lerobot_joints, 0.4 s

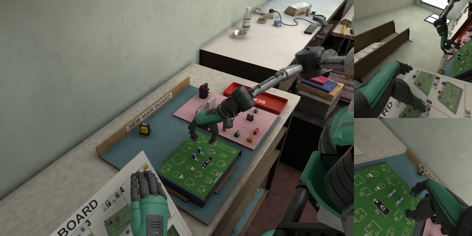R joints 66 36 -83 113 27 -70 68, 473 -9 88, 5 3 -100, 97 25 6, 40, tips 15 19 125, 24 74 125, 6 75 125, -10 40 66, -22 39 60. L joints 107 119 -123 117 2 41 42, 396 362 220, 74 -33 -59, -27 65 -71, 96, tips 15 12 123, 21 -106 124, 4 -106 125, -13 -107 122, -28 -104 102. Torso joints 275. Base. Camera 106 604 765, 48 -61 -63, -80 -60 -3
{"right_j1.pos": 65.6, "right_j2.pos": 35.8, "right_j3.pos": -83.0, "right_j4.pos": 113.0, "right_j5.pos": 27.4, "right_j6.pos": -70.3, "right_j7.pos": 68.1, "right_grip.pos": 42, "right_thumb_x.pos": 15.1, "right_thumb_y.pos": 19.1, "right_thumb_z.pos": 124.5, "right_index_x.pos": 24.0, "right_index_y.pos": 73.9, "right_index_z.pos": 125.0, "right_middle_x.pos": 6.1, "right_middle_y.pos": 74.8, "right_middle_z.pos": 124.9, "right_ring_x.pos": -10.2, "right_ring_y.pos": 40.3, "right_ring_z.pos": 65.7, "right_little_x.pos": -21.6, "right_little_y.pos": 38.9, "right_little_z.pos": 59.6, "left_j1.pos": 106.7, "left_j2.pos": 118.7, "left_j3.pos": -123.4, "left_j4.pos": 116.7, "left_j5.pos": 1.6, "left_j6.pos": 41.5, "left_j7.pos": 41.9, "left_grip.pos": 100, "left_thumb_x.pos": 15.1, "left_thumb_y.pos": 12.1, "left_thumb_z.pos": 123.1, "left_index_x.pos": 21.1, "left_index_y.pos": -105.7, "left_index_z.pos": 124.2, "left_middle_x.pos": 4.0, "left_middle_y.pos": -106.2, "left_middle_z.pos": 125.3, "left_ring_x.pos": -12.5, "left_ring_y.pos": -106.9, "left_ring_z.pos": 121.6, "left_little_x.pos": -28.1, "left_little_y.pos": -104.4, "left_little_z.pos": 102.2, "t1.pos": 275.1, "forward.pos": 0.0, "left.pos": 0.0, "turn_left.pos": 0.0}

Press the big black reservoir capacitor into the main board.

{"right_j1.pos": 68.9, "right_j2.pos": 46.1, "right_j3.pos": -83.7, "right_j4.pos": 113.0, "right_j5.pos": 41.4, "right_j6.pos": -52.6, "right_j7.pos": 44.7, "right_grip.pos": 42, "right_thumb_x.pos": 15.2, "right_thumb_y.pos": 18.8, "right_thumb_z.pos": 124.6, "right_index_x.pos": 24.0, "right_index_y.pos": 73.7, "right_index_z.pos": 125.0, "right_middle_x.pos": 6.4, "right_middle_y.pos": 75.4, "right_middle_z.pos": 124.9, "right_ring_x.pos": -10.3, "right_ring_y.pos": 40.2, "right_ring_z.pos": 65.5, "right_little_x.pos": -21.4, "right_little_y.pos": 39.0, "right_little_z.pos": 59.8, "left_j1.pos": 106.7, "left_j2.pos": 118.7, "left_j3.pos": -123.3, "left_j4.pos": 116.7, "left_j5.pos": 1.6, "left_j6.pos": 41.5, "left_j7.pos": 41.9, "left_grip.pos": 100, "left_thumb_x.pos": 15.1, "left_thumb_y.pos": 12.0, "left_thumb_z.pos": 123.1, "left_index_x.pos": 21.1, "left_index_y.pos": -105.7, "left_index_z.pos": 124.2, "left_middle_x.pos": 4.0, "left_middle_y.pos": -106.2, "left_middle_z.pos": 125.3, "left_ring_x.pos": -12.5, "left_ring_y.pos": -106.9, "left_ring_z.pos": 121.5, "left_little_x.pos": -28.1, "left_little_y.pos": -104.4, "left_little_z.pos": 102.2, "t1.pos": 274.8, "forward.pos": -0.1, "left.pos": 0.0, "turn_left.pos": 0.0}
